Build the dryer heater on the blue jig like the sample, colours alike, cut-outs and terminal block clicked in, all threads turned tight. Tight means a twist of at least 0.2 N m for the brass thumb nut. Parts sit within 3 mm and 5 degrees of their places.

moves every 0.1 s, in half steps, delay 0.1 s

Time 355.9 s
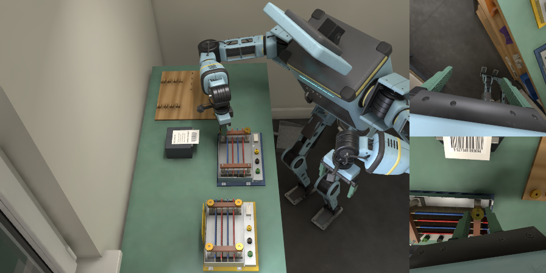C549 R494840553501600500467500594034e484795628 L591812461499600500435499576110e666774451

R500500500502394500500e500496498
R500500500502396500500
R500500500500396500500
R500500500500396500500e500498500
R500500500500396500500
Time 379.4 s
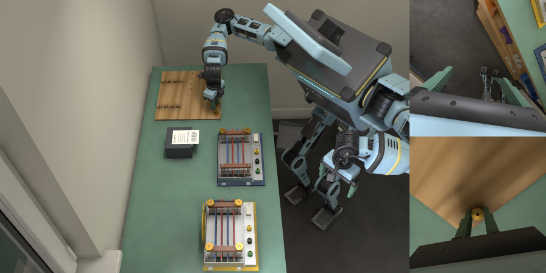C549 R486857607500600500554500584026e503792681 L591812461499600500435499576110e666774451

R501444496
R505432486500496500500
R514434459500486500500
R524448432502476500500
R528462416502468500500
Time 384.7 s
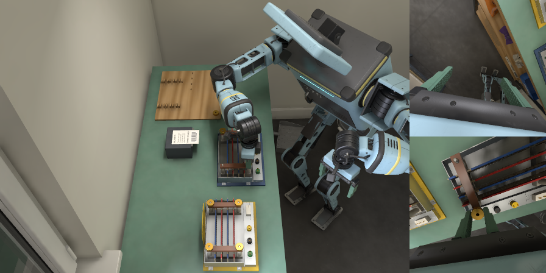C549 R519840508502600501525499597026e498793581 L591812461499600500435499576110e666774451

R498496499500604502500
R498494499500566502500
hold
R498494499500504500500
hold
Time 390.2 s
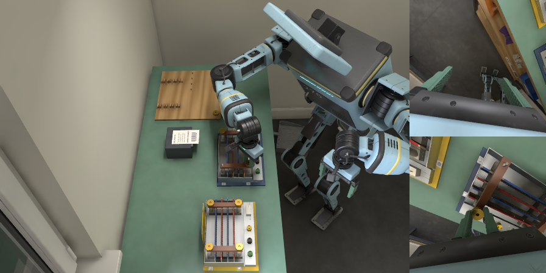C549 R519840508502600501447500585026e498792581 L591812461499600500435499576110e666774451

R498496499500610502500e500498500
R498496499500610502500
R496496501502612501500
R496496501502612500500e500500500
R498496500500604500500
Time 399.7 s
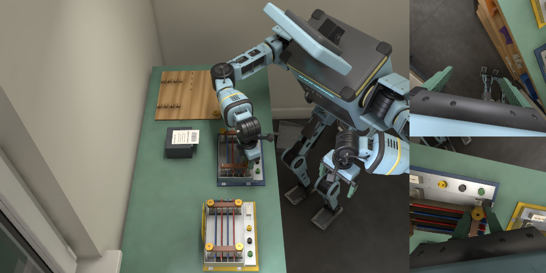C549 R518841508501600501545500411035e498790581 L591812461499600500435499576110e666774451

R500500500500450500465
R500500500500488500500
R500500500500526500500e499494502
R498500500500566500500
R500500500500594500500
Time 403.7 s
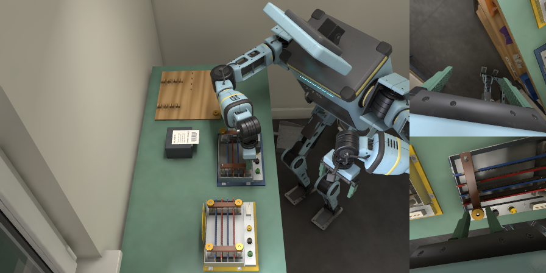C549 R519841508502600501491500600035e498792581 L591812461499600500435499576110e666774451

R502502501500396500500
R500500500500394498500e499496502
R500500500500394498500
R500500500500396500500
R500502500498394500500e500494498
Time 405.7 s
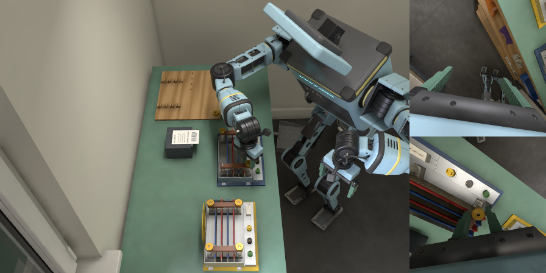C549 R518841508502600501570499429035e497790581 L591812461499600500435499576110e666774451

R500500500500526500500
R498500500500566500500
R500500500500594500500e500498500
R500500500500606502500
R500500500500608502500
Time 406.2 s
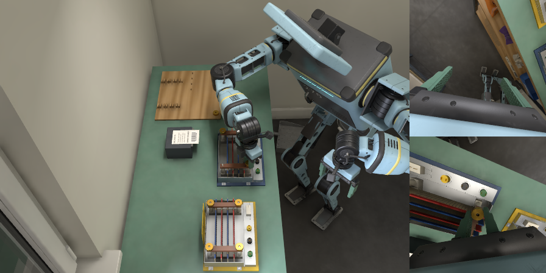C549 R519841508502600501542500409026e497790581 L591812461499600500435499576110e666774451

R500498500502608501500e501500498
R500498500502608501500
R500498500502608501500
R500498500502608500500e500498500
R500498500502608500500
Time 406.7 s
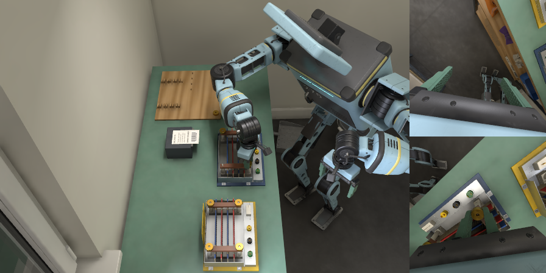C549 R519841508501600500446501416026e497791581 L591812461499600500435499576110e666774451

R500498500502608501500
R500498500502610501500
R500498500500610500500e500498500
R498496499500608500500
R498496499500608500500
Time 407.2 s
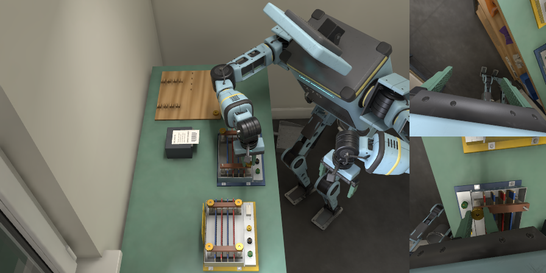C549 R519841508502600501400502501026e498791581 L591812461499600500435499576110e666774451

R498496499500608502500e500500500
R498496499500608502500
R498496499500608502500
R498496500500610502500e500498500
R498496500500610502500
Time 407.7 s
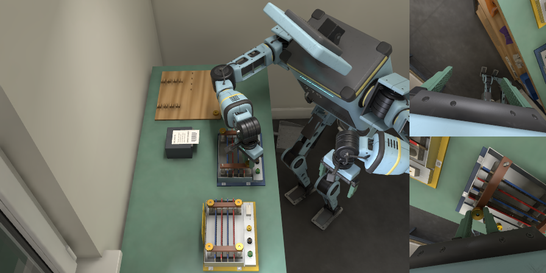C549 R519841508502600501447500585026e498793581 L591812461499600500435499576110e666774451

R498496500500608502500
R498494500500608502500e501498496
R498494500502610501500
R498494500502612501500
R498494500502606501500e501498498
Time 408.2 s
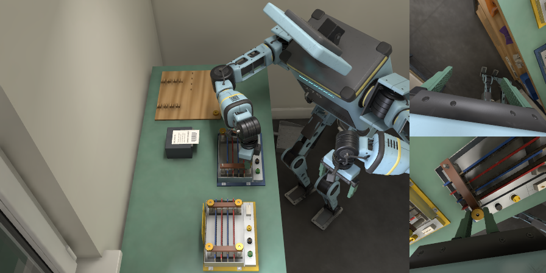C549 R519841508502600500544499590026e498793581 L591812461499600500435499576110e666774451

R498496500500566502500
R498494500500524502500
hold
hold
R498496500500482500510
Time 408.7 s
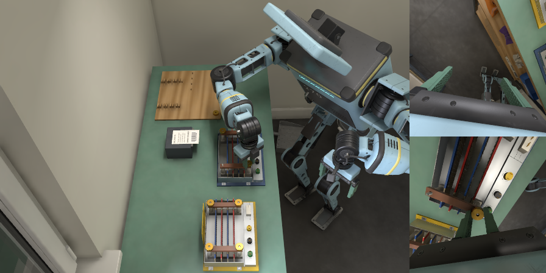C549 R519841508502600500582498557026e498793581 L591812461499600500435499576110e666774451

R498496500500462500509
R498496500500432500500
R500500500500408500500e500494500
R500502500500398500500
R500500500500396500500
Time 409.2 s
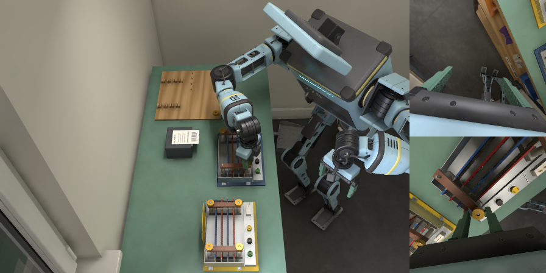C549 R519841508501600500547499588035e498793581 L591812461499600500435499576110e666774451

R500502502500394498500e500494498
R500500500500394498500
R500500500500394500500
R502502500500394500500
R502502500500396498500e500496500
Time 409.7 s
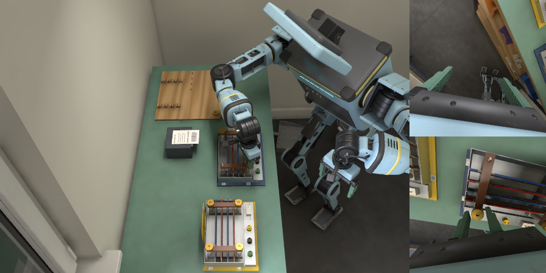C549 R518841508501600501453500588035e498792581 L591812461499600500435499576110e666774451

R500502500500396498500
R498500500500394500500
R500500500500394500500
R502500500500396500500e500494500
R500500500500396498500
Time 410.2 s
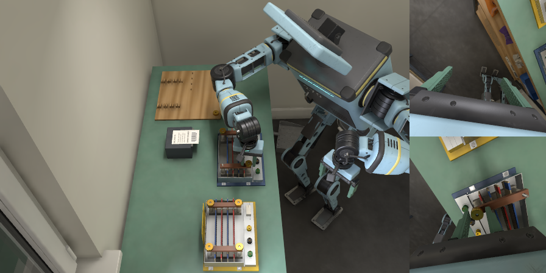C549 R519841508502600501401501511035e498792581 L591812461499600500435499576110e666774451

R500500500500394498500
R500500500498394500500
R500500500498396500500e499494502
R500500500500396500500
R498500500500394500500
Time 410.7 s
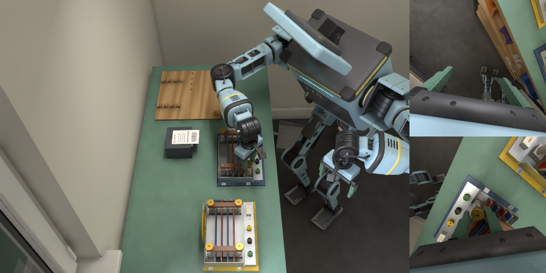C549 R519841508501600500436501424035e498791581 L591812461499600500435499576110e666774451

R500502500500394498500
R500500500500396498500e499494502
R500500500500396500500
R500500500498394500500
R502502500500398498500
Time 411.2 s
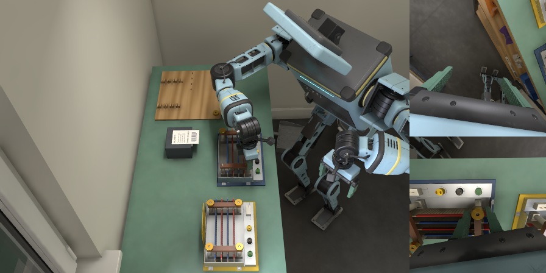C549 R518841508501600501527501404035e498790581 L591812461499600500435499576110e666774451

R500500500500422498500
R500500500500452500465e500496500
R498500500500490500500
R500500500500526500500
R498500500500564500500
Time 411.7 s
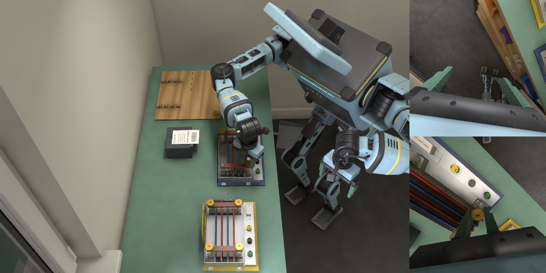C549 R519841508502600501576499435027e498790581 L591812461499600500435499576110e666774451

R500498500500594502500e500496500
R500498500500606502500
R500498500500608502500
R500498500500608500500e499498502
R500498500502608500500
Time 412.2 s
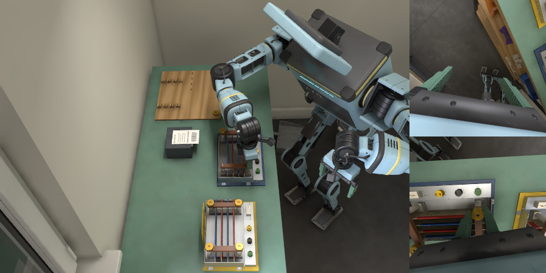C549 R519841508502600500504500400026e497791581 L591812461499600500435499576110e666774451

R500498500502608501500
R500498500502608501500
R500496500502610500500e500496500
R500496500500610500500
R500496500502608500500
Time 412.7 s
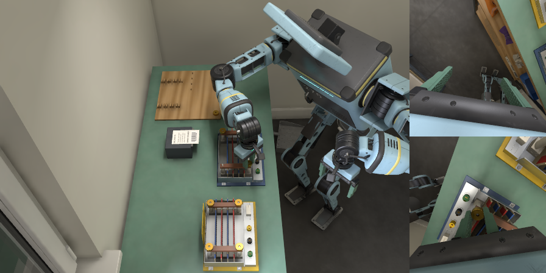C549 R519841508502600500418502443026e497791581 L591812461499600500435499576110e666774451

R500496500502608500500
R500496498502608501500e502500500
R498496499500608502500
R498496499500608502500e500496500
R498496499500608502500
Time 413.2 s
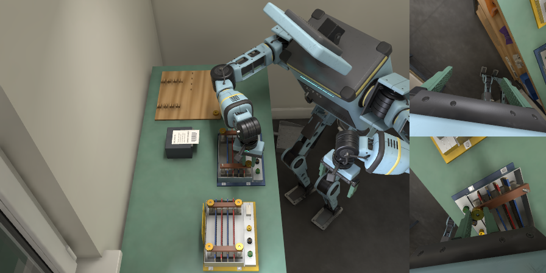C549 R519841508502600501408501539026e498792581 L591812461499600500435499576110e666774451

R498496499500610502500
R498494499500610502500e500496500
R498494500500608502500
R498494500500608502500
R498494500502610501500e501498498
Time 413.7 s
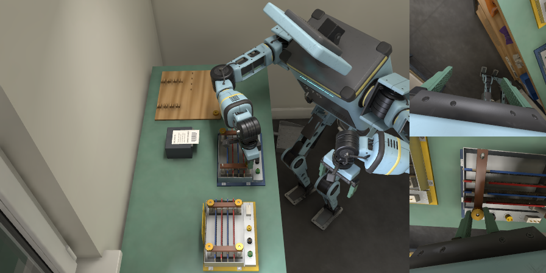C549 R519841508502600500484500599026e498792581 L591812461499600500435499576110e666774451

R500496500502612501500
R500496500500614502500
R500496500500608500500e500500500
R500498500500570500500
hold
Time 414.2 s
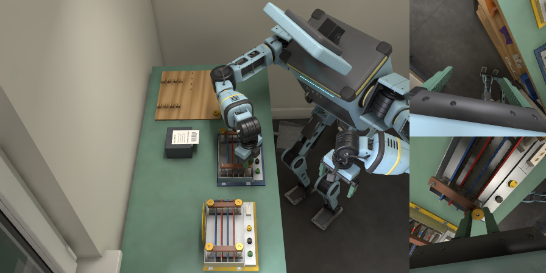C549 R519841508502600501574498567027e498793581 L591812461499600500435499576110e666774451

hold
hold
R500498500500502500512
hold
R500500500
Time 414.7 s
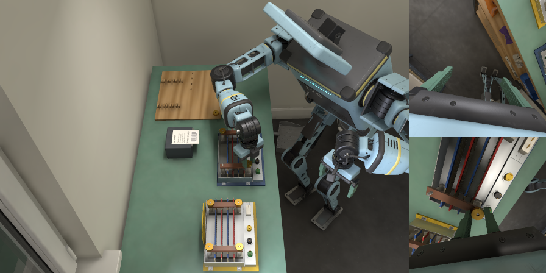C549 R519841508502600501581498558035e498793581 L591812461499600500435499576110e666773451

hold
hold
hold
R500484500
R499466502
R494454516500496500500
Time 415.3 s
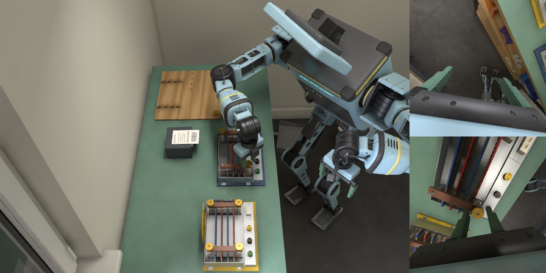C549 R519838508502600501582498558038e498792581 L591812461499600500435499576110e666773451

R487456536500490500504
R477466562500480500500
R469482580500470500500
R465496587502466500500e460500585
R465504587502464500500e467500581
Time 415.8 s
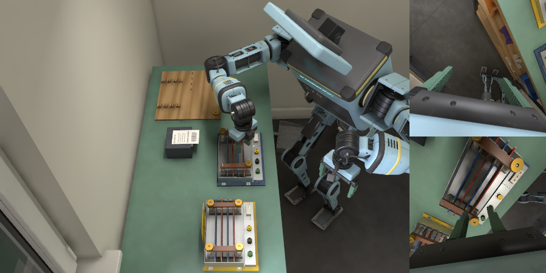C549 R513830522501600500570499571042e491789592 L591812461499600500435499576110e666773451

R466506585502464500500
R468508585500464500500
R466510587500464500500
R466510587502464500500
R466510587502464500500
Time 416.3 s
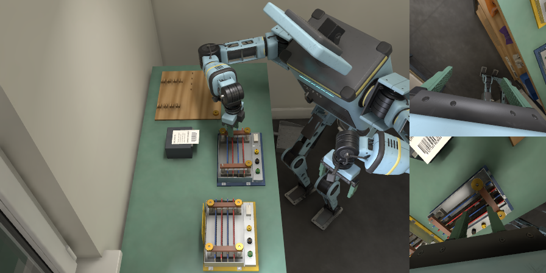C549 R504832546501600500543499591042e484791616 L591812461499600500435499576110e666774451

R466508585500464500500
R466510585500464500500e504498596
R466508585500464500500e510494595
R466508587502464500500e516496595
R466510587502464500500
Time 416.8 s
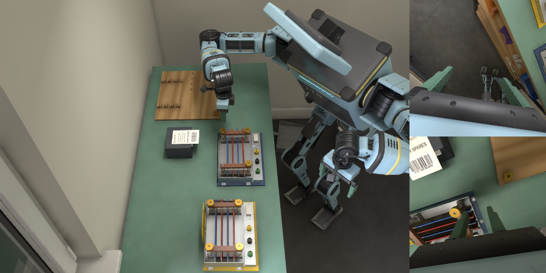C549 R496834570500600500510500600042e485791642 L591812461499600500435499576110e666774451

R466516585500464500500
R468524585500466500500
R470534576500474500500
R477544562500482500500
R487550536
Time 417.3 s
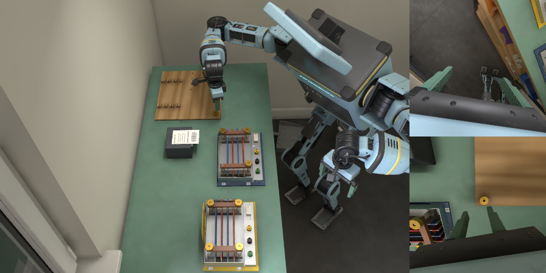C549 R488841592500600500481500598042e493792666 L591812461499600500435499576110e666773451

R493550514
R499538502
R500522500
R500512498
R500506498
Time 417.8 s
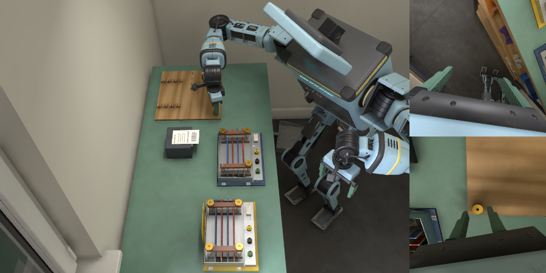C549 R486851595500600500479500598042e496793671 L591812461499600500435499576110e666773451

R500502500
hold
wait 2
R500514500
R502526500502500500500
R502530500
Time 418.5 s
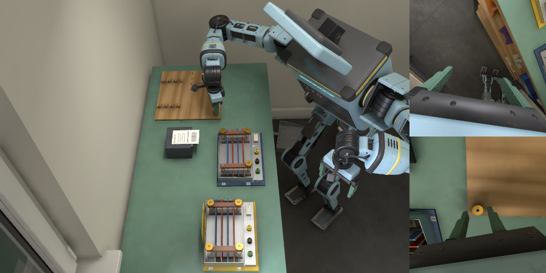C549 R486852595500600500479500598042e496794671 L591812461499600500435499576110e666773451

R500524500
R500514500
hold
hold
hold
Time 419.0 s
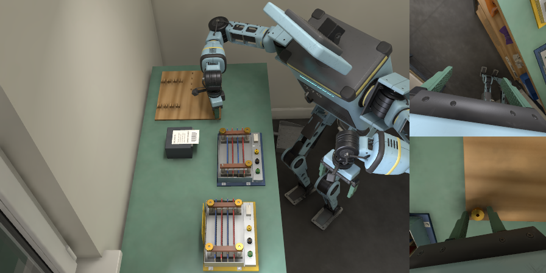C549 R486857595500600501479499598042e496795670 L591812461499600500435499576110e666773451

R500500500500500498460
R500500500500500498460
R500500500500500500460
hold
hold
hold
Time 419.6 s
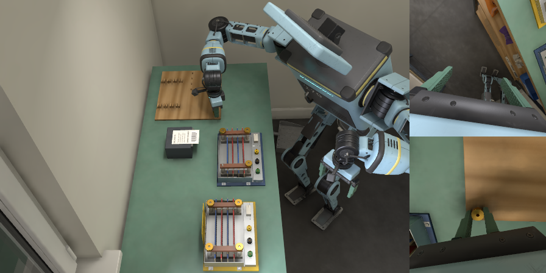C549 R486857595501600501479499598026e496795670 L591812461499600500435499576110e666773451

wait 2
R500482500
R500462500
R500440498
R501428489500496500500
R503432462500486500500e478484462
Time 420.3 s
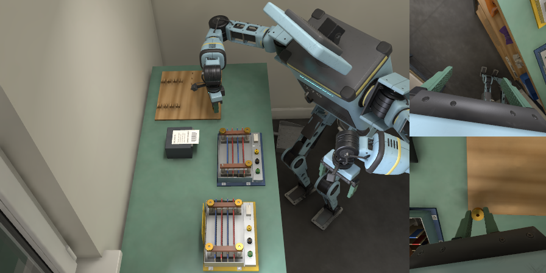C549 R486848595501600501479500598026e496794671 L591812461499600500435499576110e666773451

R506442434500476500500
R507456414500470500500
R509468405500464500500
R508476401500462500500
R508480401500462500500
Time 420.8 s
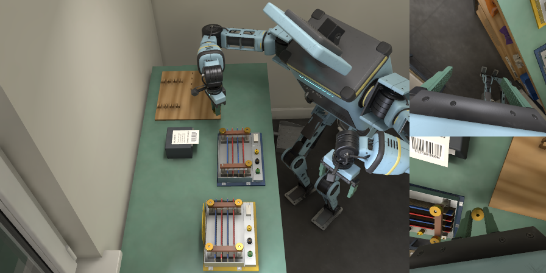C549 R488835574501600501454500589026e487792652 L591812461499600500435499576110e666774451

R510482401498462500500e485492401
R509482399498462500500
R509480399498464500500
R510482401500464500500
R508482401500462500500
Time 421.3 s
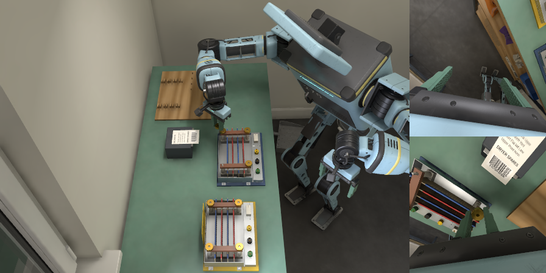C549 R490830547501600500426501567026e483790624 L591812461499600500435499576110e666774451

R510484401498462500500
R510484401498462500500
R510488401498464500500e532478405
R508500403498468500500
R506512412499476502500
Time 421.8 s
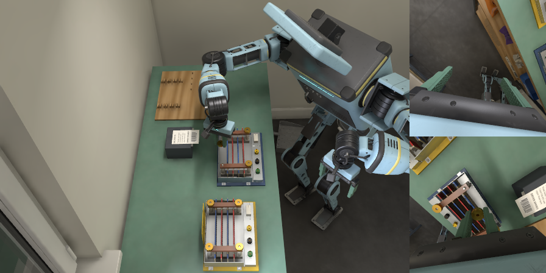C549 R492826520502600501408501538026e489787597 L591812461499600500435499576110e666774451

R505530439500486502500
R502542468
R499538490
R498526499
R500514500
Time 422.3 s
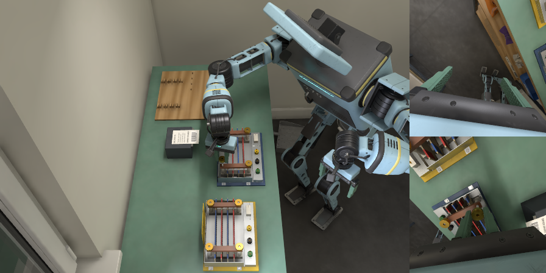C549 R493834509501600501404500530026e496789584 L591812461499600500435499576110e666774451

R500508500
hold
hold
hold
R500504500
R501512498
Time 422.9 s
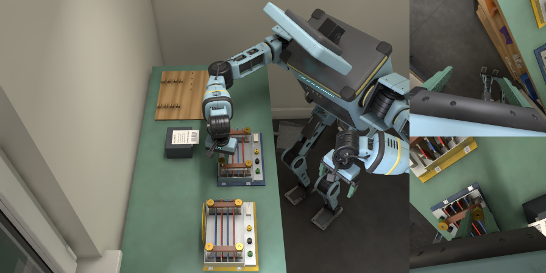C549 R493836509501600501404501530026e495790584 L591812461499600500435499576110e666774451

R501522498
R500526498
R500518500
hold
R500502500500500498500
